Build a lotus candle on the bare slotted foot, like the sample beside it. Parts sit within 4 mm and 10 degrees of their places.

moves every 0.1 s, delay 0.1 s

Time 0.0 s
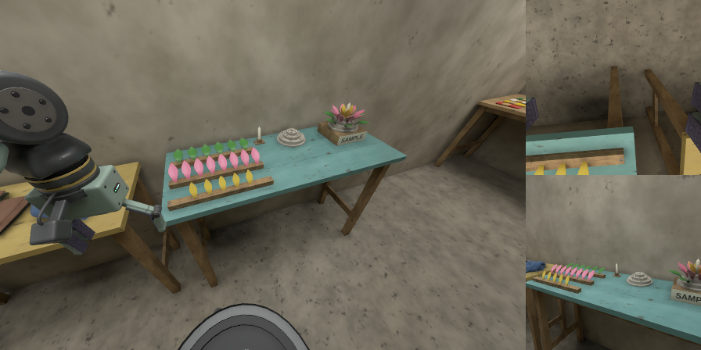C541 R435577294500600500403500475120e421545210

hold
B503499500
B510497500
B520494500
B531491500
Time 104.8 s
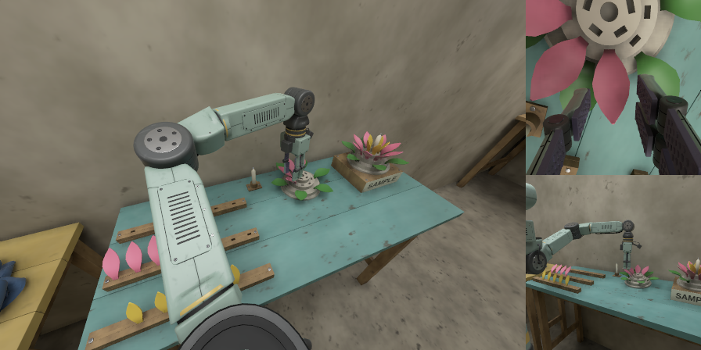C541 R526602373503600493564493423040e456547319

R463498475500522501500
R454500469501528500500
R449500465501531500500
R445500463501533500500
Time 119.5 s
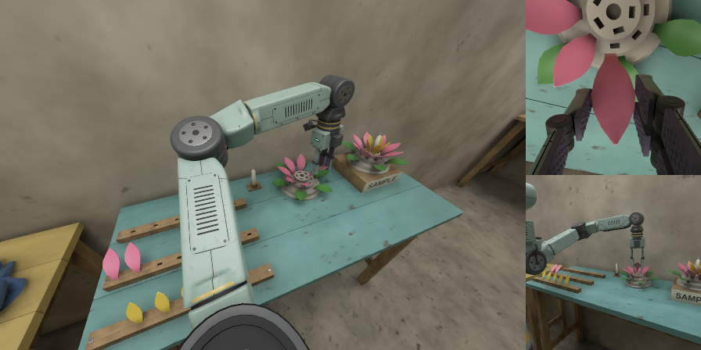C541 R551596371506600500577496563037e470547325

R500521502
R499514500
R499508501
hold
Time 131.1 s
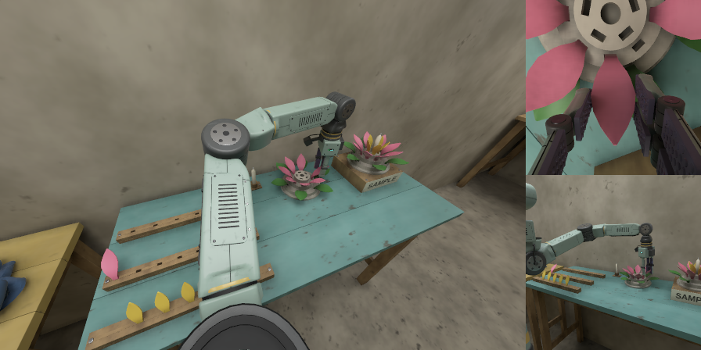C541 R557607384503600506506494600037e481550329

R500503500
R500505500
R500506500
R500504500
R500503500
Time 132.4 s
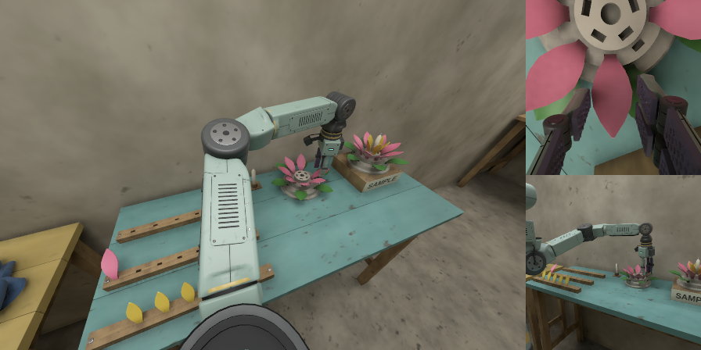C541 R557606384503600506506494600040e481549329

R486485496500510500500
R472494491500519500500
R459498487500528500500
R447500484499536501500
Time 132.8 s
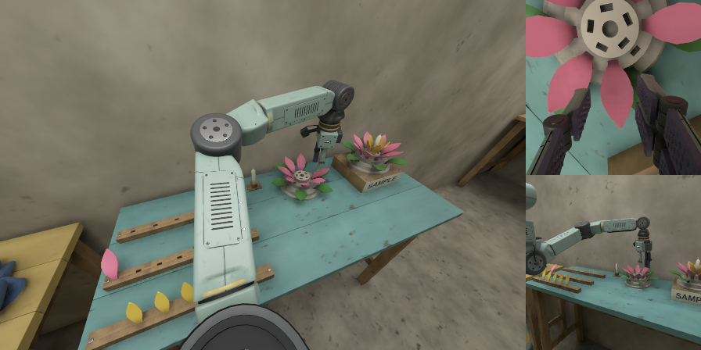C541 R552599382504600506520493598040e476546327

R440500482499540501500
R438500480499542501500
R439500480499542501500e449515476
R438500480499543501500
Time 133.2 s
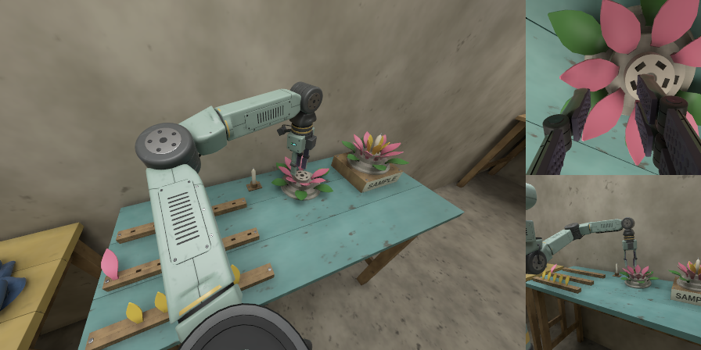C541 R529599375505600503567494574040e454549319

R438501481499543501500
R437500480499544501500
R438500480499543501500
R438500480500543501500e466503462
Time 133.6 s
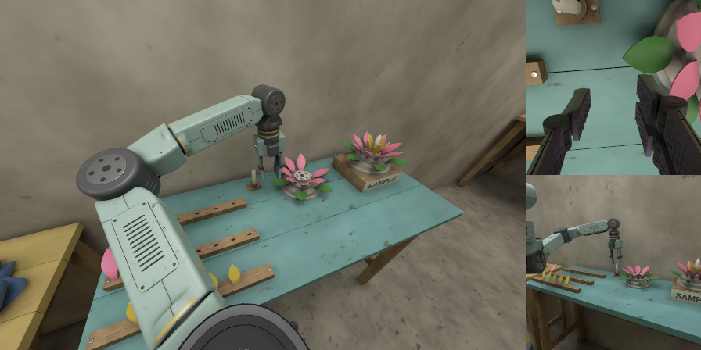C541 R503599366505600500598495521040e435556307

R438501481500542501500e469499459
R437500480500543501500e472494455
R439500480500543501500e477498459
R438500481500543502500e479496456
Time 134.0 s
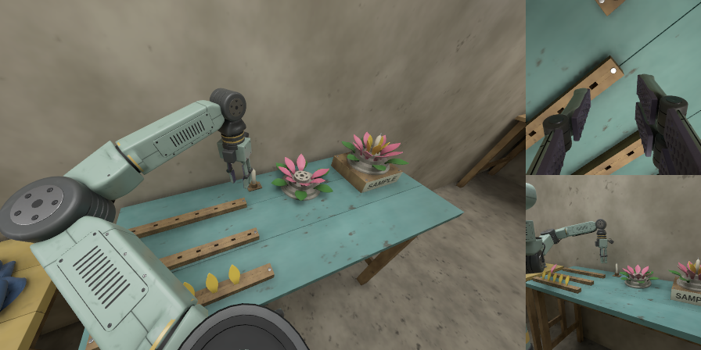C541 R478599358504600498592496462040e421557290

R437500480500544501500e483493456
R437500480500544501500e485494455
R438500480501544500500e487501459
R440500481501542500500e490501462
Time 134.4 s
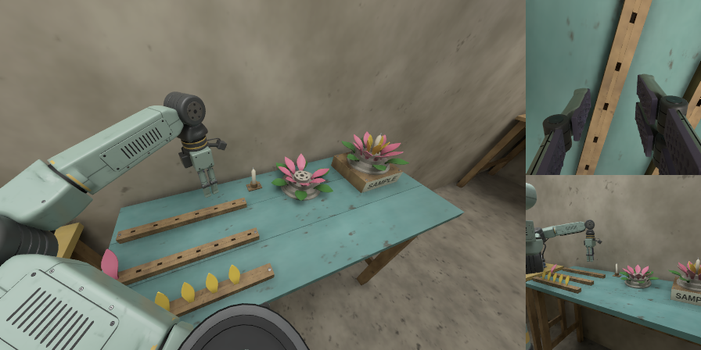C541 R452599350501600497554497416040e414555271

R438500481500543501500e492501462
R438500481500544501500e496495465
R439501481500543500500e496501470
R438500481501543500500e497503473
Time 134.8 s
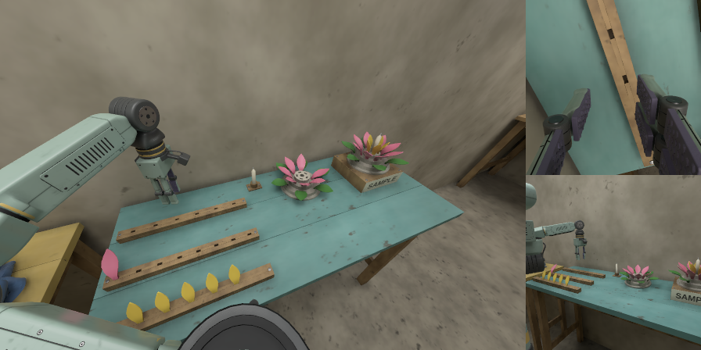C541 R428599342500600498496498400040e410555256

R439500481501543500500e499500475
R439500481501543500500e499502481
R439500481500543501500
R445504483500539500500
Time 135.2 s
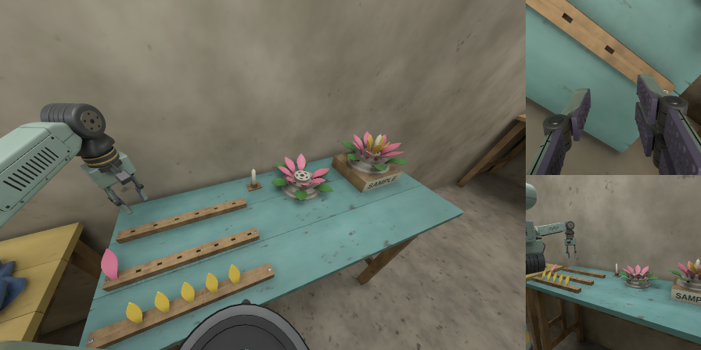C541 R402599334500600500440500420040e410556246

R452507485500535500500
R467508489500525501500
R479507493500516501500
R490504498500508501500
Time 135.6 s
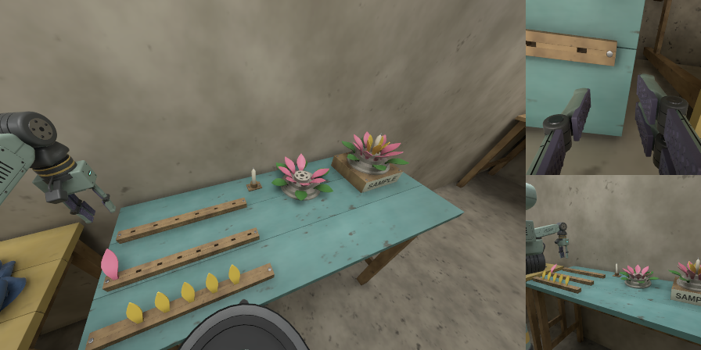C541 R382601327501600500410501457040e408561243

hold
hold
hold
hold
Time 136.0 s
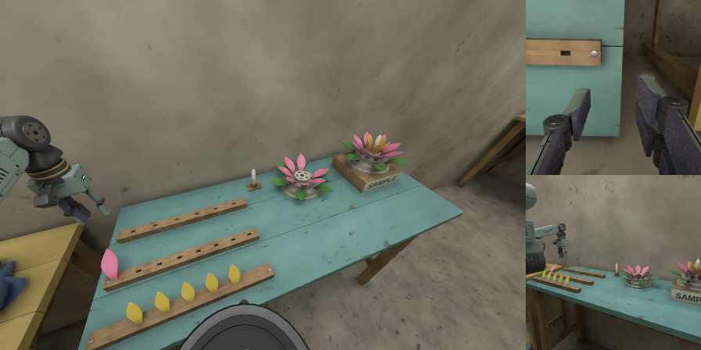C541 R380602326500600500407500463040e408561243

hold
B498497500
B495491500
B491483500
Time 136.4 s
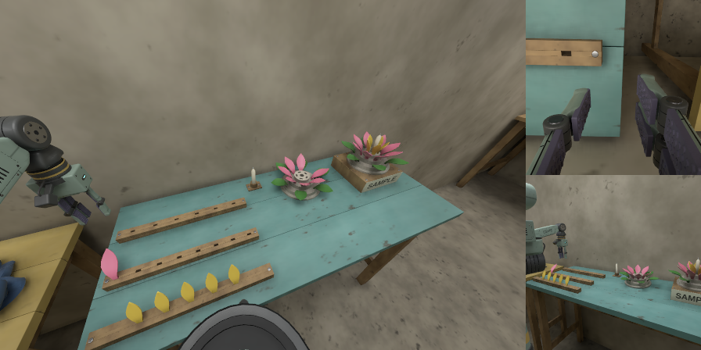C541 R380602326500600500407500463040e408561243

B488476500
B485470500
B482466500
B480462501
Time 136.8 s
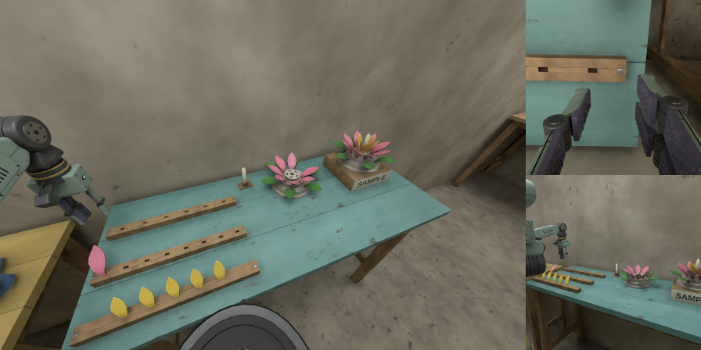C541 R380602327500600500407500463040e406561244

B479460501
B478458501
B477457500
B478458500
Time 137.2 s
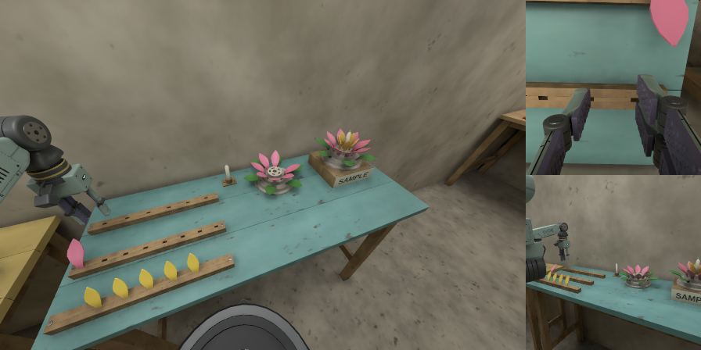C541 R380602327500600500407500463040e406561244

B479459500
B481463500
R499501500 B482467501
B485472501
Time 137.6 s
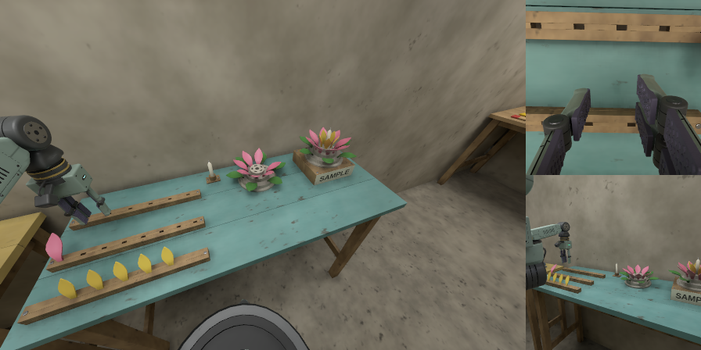C541 R380602327500600500407500463040e406561244

B488478500
B492484500
B495491500
hold
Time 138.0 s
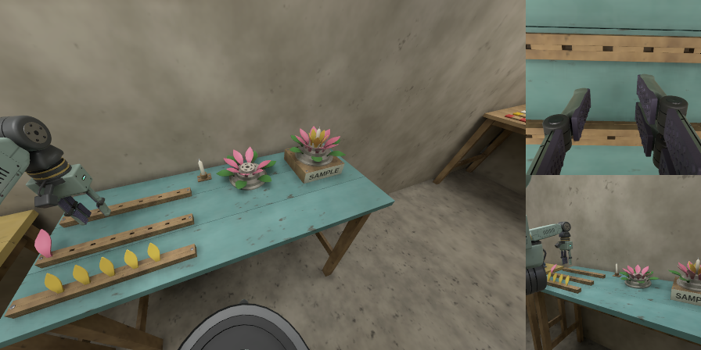C541 R380602326500600500407500463040e408561243

hold
hold
hold
hold
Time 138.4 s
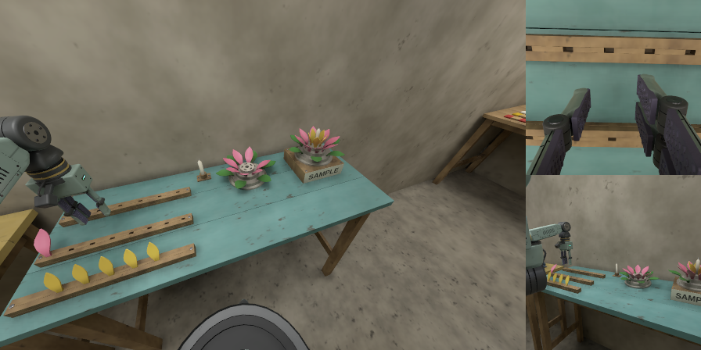C541 R380602326500600500407500463040e408561243

R499500499500494500500
R497500499500487500500
R495500498500475500500
R493500498500465500500
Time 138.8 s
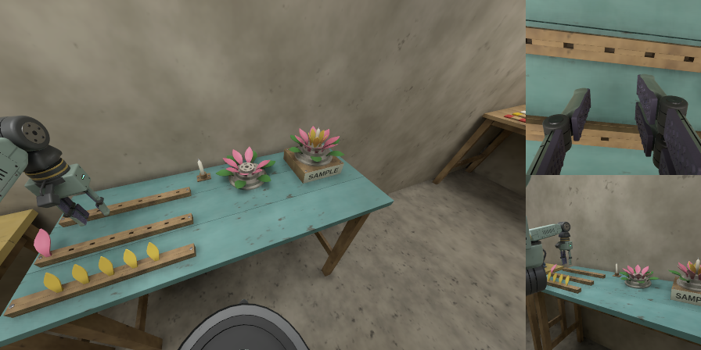C541 R379602326500600500413500452040e408561243

R491500497500455500500
R490500496500448500500
R489500496500445500500
R489500496500445500500
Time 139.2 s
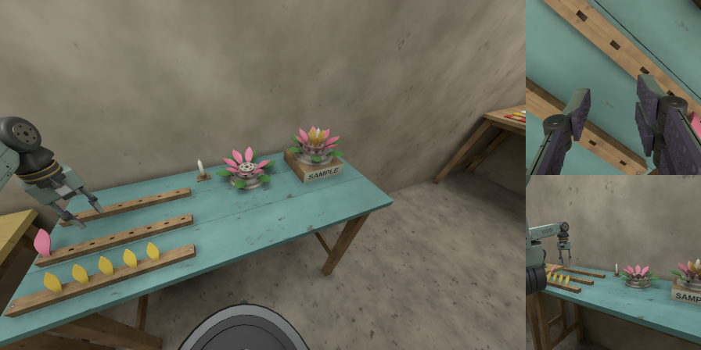C541 R375602325500600500460500408040e409559243

R489500496500444500500
R489500496500444500500
R489500496500445500500
R489500496500445500500
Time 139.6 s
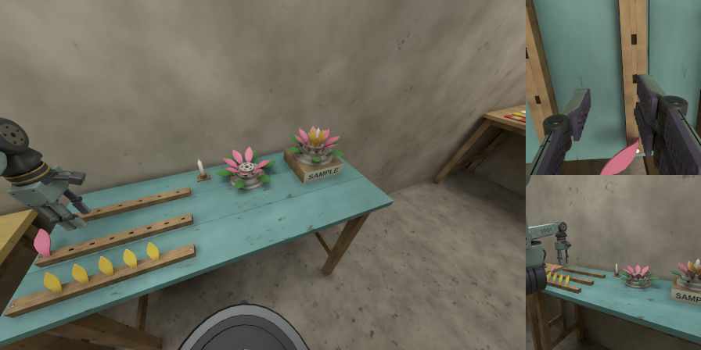C541 R371602323501600500537500407040e409557243

R490500496500445500500
R490500495500444500500
R489500495500445500500
R489499496500446501500
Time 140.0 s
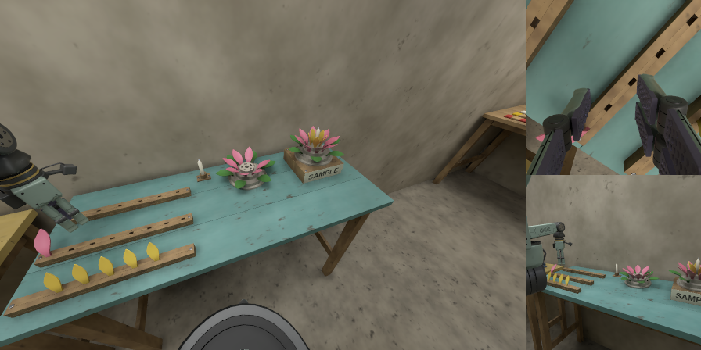C541 R367602321501600500592500460040e410555243

R489500496499444500500
R490500496500444500500
R489500496500444500500
R489500496500445501500
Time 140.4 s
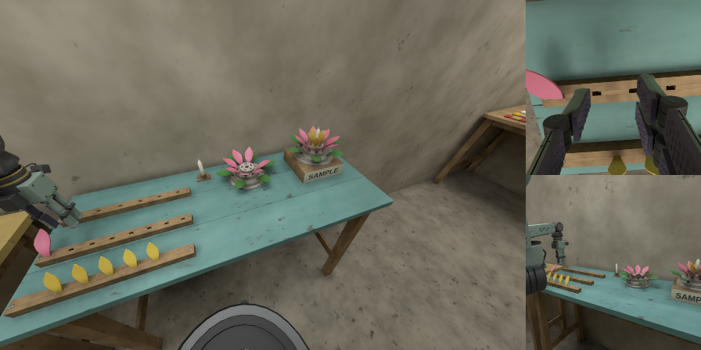C541 R362602320500600500593500536040e410553244

R489500496500445500500
R490500496500445500500
R489500496500445500500
R490500496500445500500
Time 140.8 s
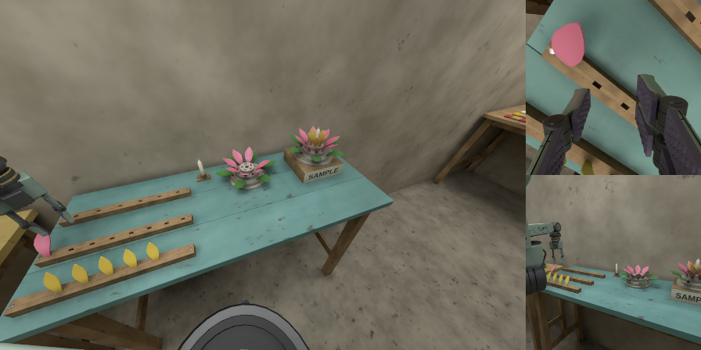C541 R358602318500600500541500591040e411551245

R489500496500444500500
R489500496500445500500
R489500496499445500500
R489500495499444500500
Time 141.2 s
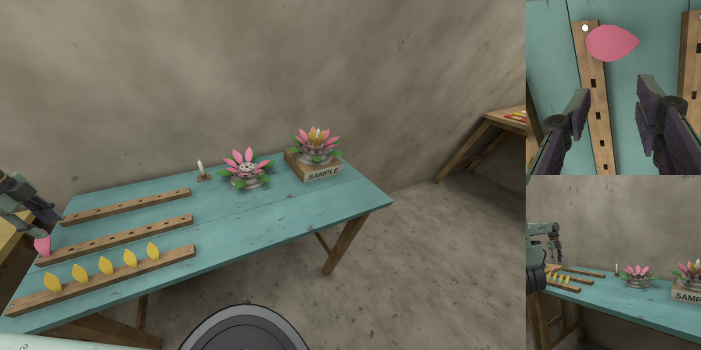C541 R353602316500600500464500593040e411550247

R490500496500446500500
R490500496500445501500
R489500496500445501500
R489501496500445500500
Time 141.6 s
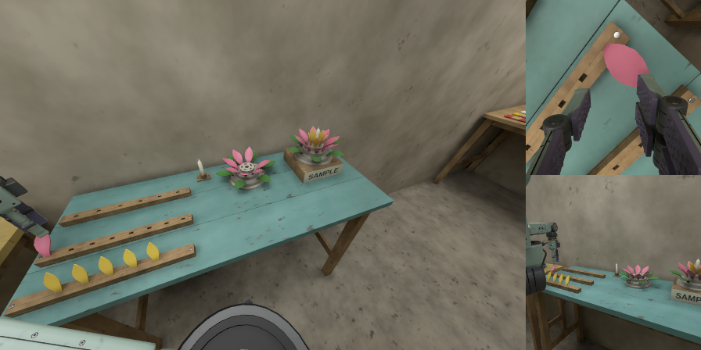C541 R349602314500600500409500541040e412549250

R490504496500450500500
R492508497500457500500
R494510498500468500500
R496508499500480500500
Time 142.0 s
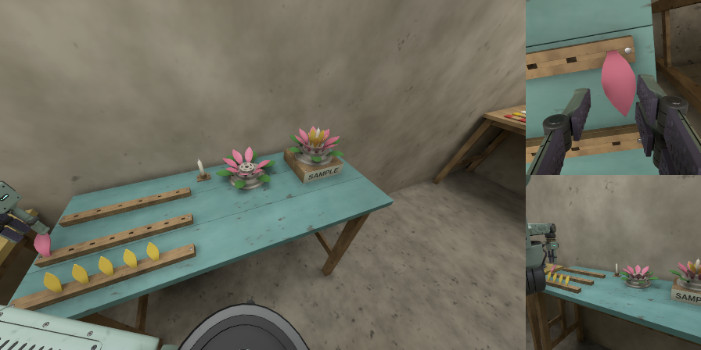C541 R345604313500600500403500475040e412549253

R498504499500490500500
hold
R500500500
hold
hold
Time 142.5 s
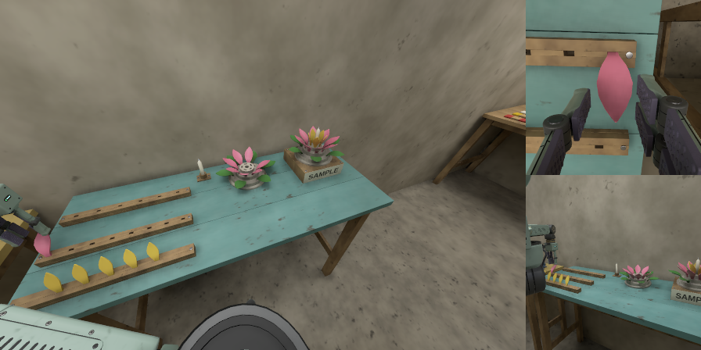C541 R344606313500600500407500463040e412550253

R499502501
R498504501500499500500
R498510501
R499514500
R500516500
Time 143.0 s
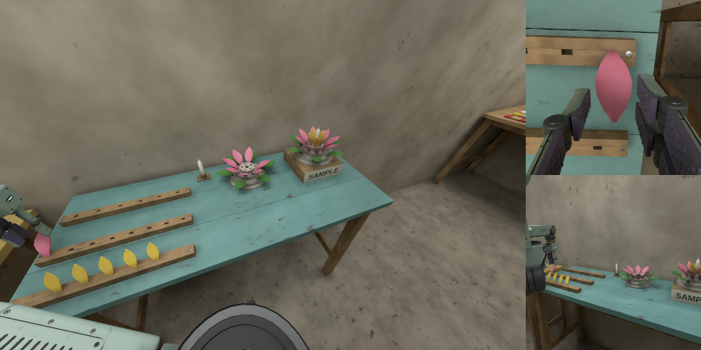C541 R344608313500600500407500462040e411551254

R500513499
R500511500
R500507500
R500504500
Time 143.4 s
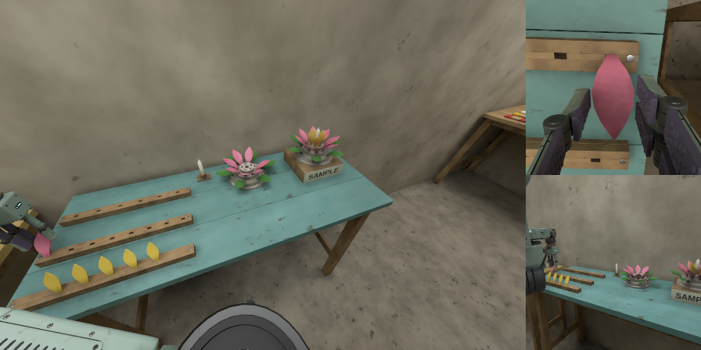C541 R344613313500600500407500462040e411553253

hold
hold
hold
R500500500500500500495
hold
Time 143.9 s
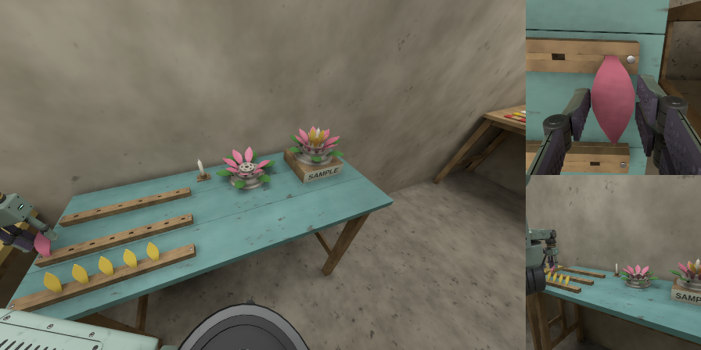C541 R344614313500600500407500462040e411553252

hold
hold
R500496500
R500490500
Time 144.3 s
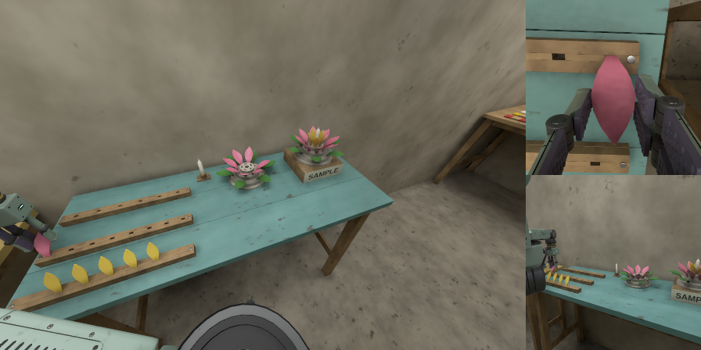C541 R344614313500600500407500462037e411553252

R500479500
R500466500
R503456502500501500500
R509452506500502500500
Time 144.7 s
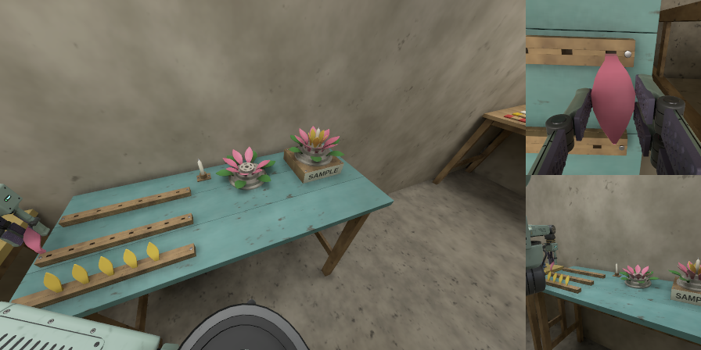C541 R344604313500600500407500462037e412550254

R520459513500505500500
R533471522500508501500
R545485529500510501500e505486490
R553494533500512500500e500498490
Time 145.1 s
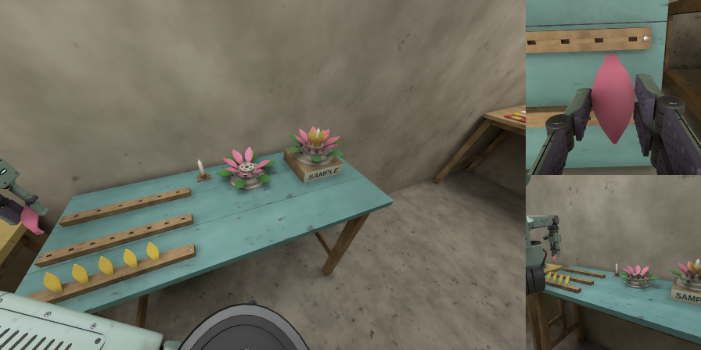C541 R354589320499600500405499470037e415542255

R555499534500512500500e498502495
R555500535500513500500
R557500536500513500500
R557500537500513500500
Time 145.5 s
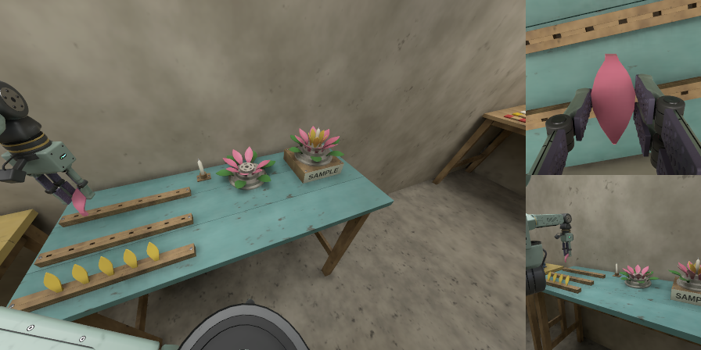C541 R376588334498600500401498488037e416540253

R556501536501513500500
R558500537501513500500
R557500536501513500500e504500523
R556500536501513500500e503505527
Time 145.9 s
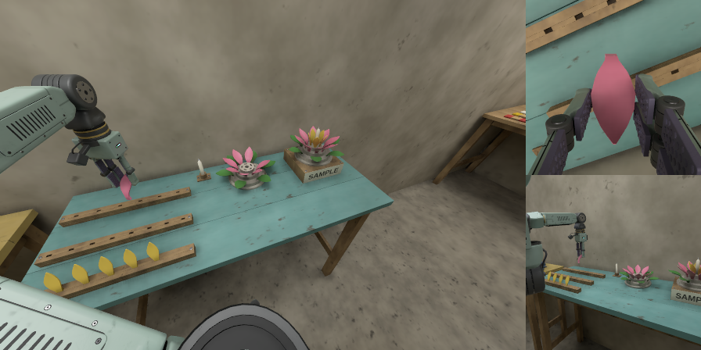C541 R400588349497600501400497506037e418537259

R557501536501513500500e507501530
R556500536500513500500e513495532
R556499536500513500500
R557499536501513500500
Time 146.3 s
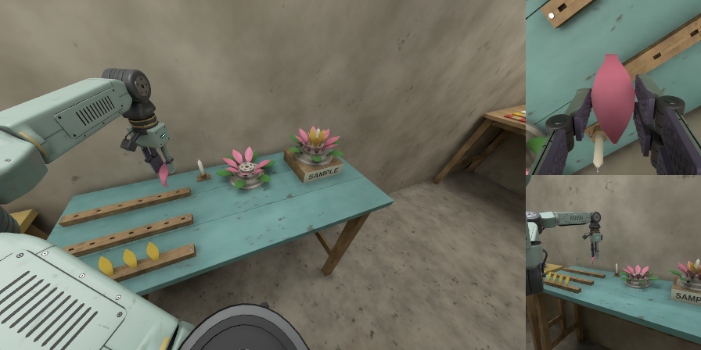C541 R423588364497600502403497525037e421537271

R556501535501512500500
R557500536501513500500e518506540
R557500537501513500500e521508541
R556500536501513500500e525507540
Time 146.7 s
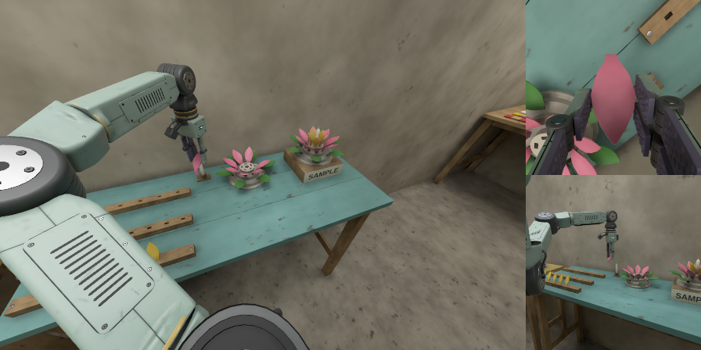C541 R446588379497600503409496542037e428537287

R558500536501513501500e530506541
R557500536502513501500e533506540
R556500536502513500500
R556500536501513500500
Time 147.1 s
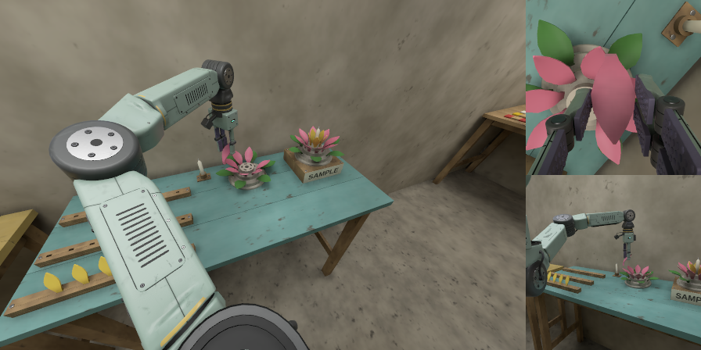C541 R469588394497600505419495558037e440540304

R554503535501512500500
R550508532502511500500
R539516525502509500500
R526523517501506500500
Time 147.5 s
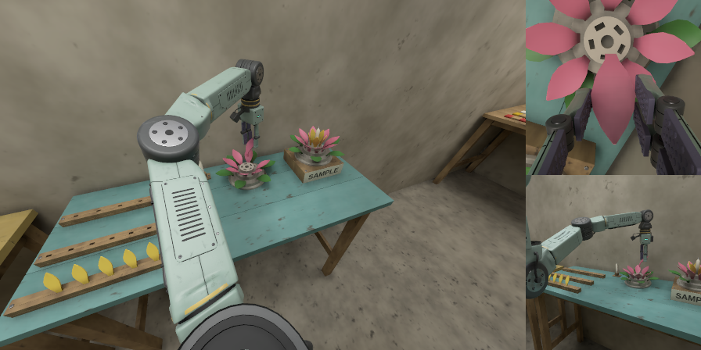C541 R491590407498600506429494571037e458544319

R513526510501503500500
R505524504
R501518501
R499511500
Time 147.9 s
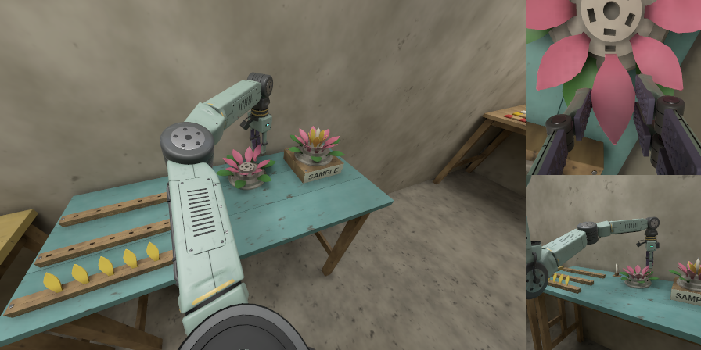C541 R497600411498600507432494573037e463549324

R499506500
hold
hold
hold
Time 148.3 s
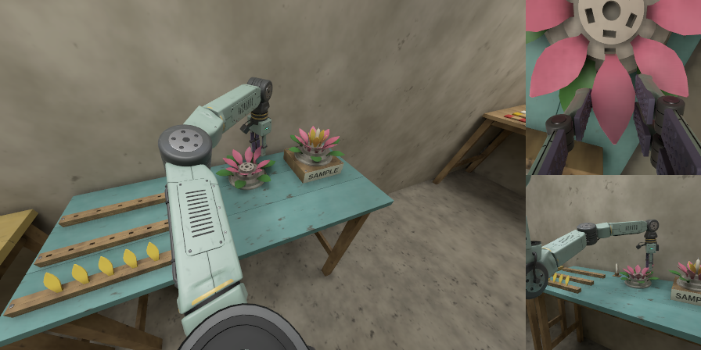C541 R496602411498600507432493573037e462551324

R500503499500500501500
R500505499499499502500
R500506499
R500505500
R500505500
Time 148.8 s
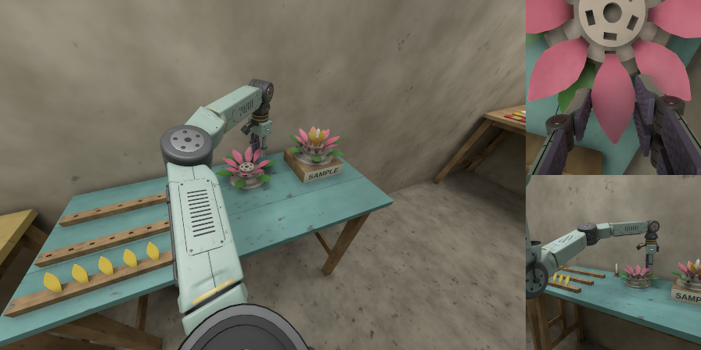C541 R496604411496600506432493573037e463551324

R500504500
R500504500
R500504500
R500503500
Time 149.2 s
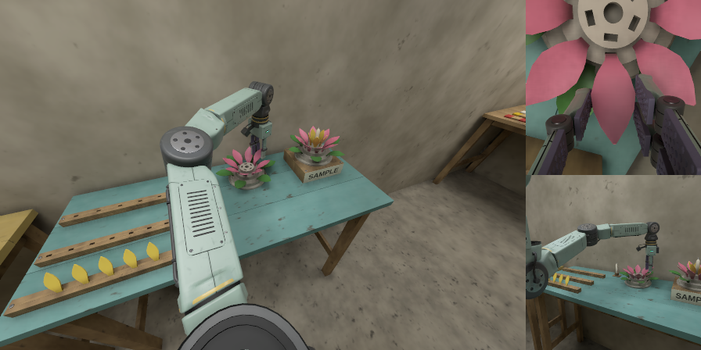C541 R496606411496600506432493573037e462552324

hold
hold
R500503500
R500505500
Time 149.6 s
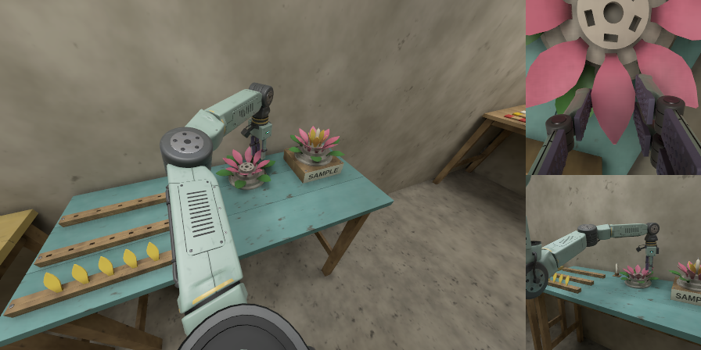C541 R496607411496600506432493573037e462552324

R500506499
R500504499
R500503500
R500502500500500500503
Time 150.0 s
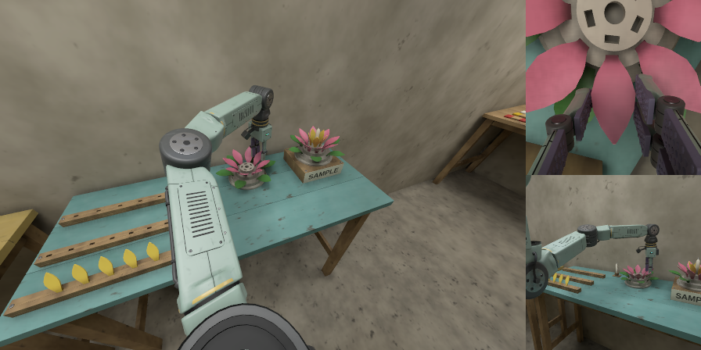C541 R496609410496600506432493573037e461553324

hold
R499499500
R499495500
R500490500
